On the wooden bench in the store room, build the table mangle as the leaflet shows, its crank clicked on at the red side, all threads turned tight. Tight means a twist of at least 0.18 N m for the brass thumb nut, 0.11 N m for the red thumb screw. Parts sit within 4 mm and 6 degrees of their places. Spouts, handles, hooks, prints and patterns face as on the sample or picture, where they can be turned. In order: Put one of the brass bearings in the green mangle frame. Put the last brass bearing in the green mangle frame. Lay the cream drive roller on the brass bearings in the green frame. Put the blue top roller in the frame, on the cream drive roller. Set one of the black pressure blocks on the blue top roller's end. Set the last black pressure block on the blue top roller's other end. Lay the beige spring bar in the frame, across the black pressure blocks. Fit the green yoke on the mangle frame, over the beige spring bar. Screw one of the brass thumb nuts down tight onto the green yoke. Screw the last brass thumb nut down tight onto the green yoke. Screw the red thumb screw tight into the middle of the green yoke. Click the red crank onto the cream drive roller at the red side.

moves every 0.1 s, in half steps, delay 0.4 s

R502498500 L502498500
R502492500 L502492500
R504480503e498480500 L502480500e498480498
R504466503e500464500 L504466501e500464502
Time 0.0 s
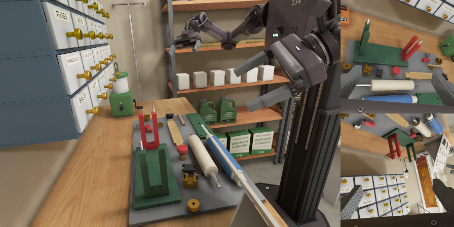C522 R514521470469545416591489460110e594516567 L538531350419552526506463593110e659531333

R504462501e500458500 L504462501e502460502
R504470501e500468500 L504470501e500468500
R502484500e498482500 L502484500e498482498
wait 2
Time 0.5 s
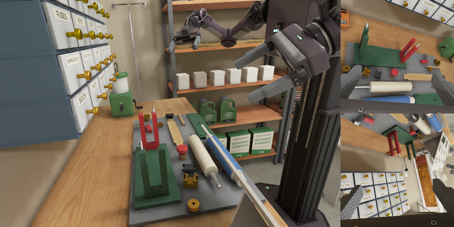C522 R514514470469545416591489460110e594509567 L538525350419552526506463593110e659524333

hold
hold
hold
L502498502
L499500506
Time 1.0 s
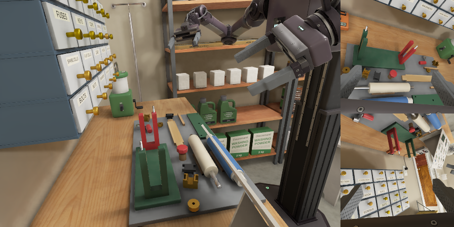C522 R513513470469545416591489460110e594507567 L538523350419552526506462592110e659522333

L496500512502502500500
L493498517504502501500e486506498
L490500523506502501500e482508499
L487500530506504501500e480506499
L484500536506504499500e474506496
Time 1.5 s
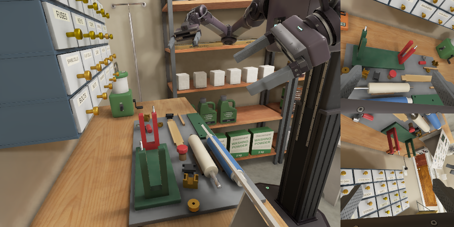C522 R514512470469545416591489460110e594507567 L537523351419552527507462592110e659522332

L483500542506506499500e470508497
L482500548508506499500e468508497
L479498553508506499500e464506496
L478496561508508499500e460506496
L479496565508510499500e456504495
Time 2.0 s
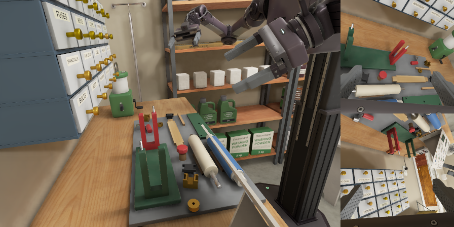C522 R514512470469545416591489460110e594507567 L533523360420550533510457590110e653524332

L480498570506510499500e454504497
L482498574504510499500e450502496
L485496581505512497500e446498495
L489498581505512497500e444494497
L491500582503512496500e446490497
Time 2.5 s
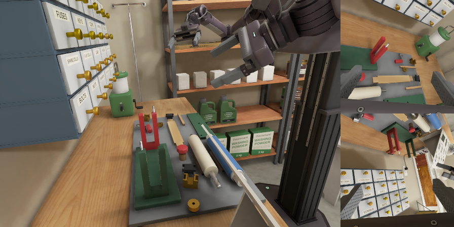C522 R513512470469545416591489460110e594507567 L526523377424548543516450585110e642526331

L495502580501512496500e444486497
L499504579499512496500e442482497
L504510576497512495500e444478497
L506514572495512495500e446474497
L512518565491510492500e443470499
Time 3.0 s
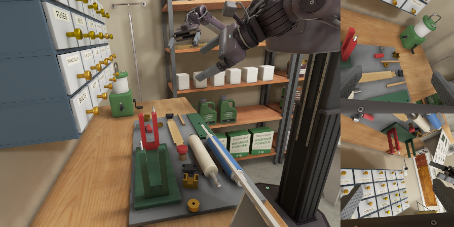C522 R513512470469545416591489460110e594507567 L522523398430549552523447582110e630524330

L513522557489508494500e445466499
L514526549489508494500e450462498
L516530539487506494500e454458498
L516534529485504495500e458456499
L515536517483504495500e462454500
